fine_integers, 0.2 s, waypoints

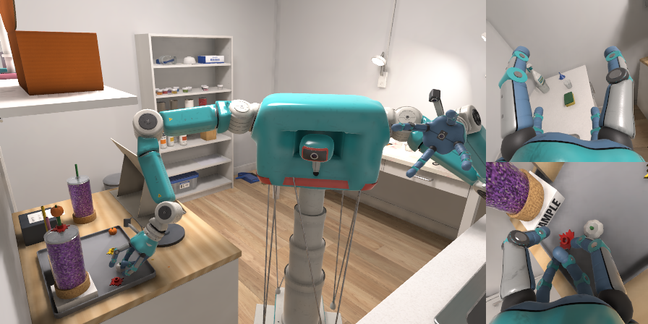R 415 -569 40, 39 -56 -73, -42 59 -69, 12, tips 0 -41 123, 17 0 123, 0 -16 104, -17 0 123. L 492 177 489, 79 -61 -7, -55 -76 34, 126, tips 0 73 123, 73 0 123, 0 -73 123, -73 0 123. Base. Camera 1153 -107 674, -93 -13 -34, -14 99 1
41480,-56939,4042,-8303,26069,-10378,1217,0,-4139,12335,1661,0,12342,0,-1583,10350,-1682,0,12316,49211,17697,48937,18932,-2918,15632,12610,0,7273,12311,7280,0,12308,0,-7279,12308,-7280,0,12308,0,0,0

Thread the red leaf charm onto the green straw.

42960,-58376,2925,-8306,26061,-10376,1143,0,-4158,12336,1661,0,12337,0,-1682,10055,-1694,0,12313,49227,17687,48931,18938,-2915,15625,12610,0,7274,12311,7282,0,12307,0,-7282,12307,-7282,0,12307,-2,1,-3
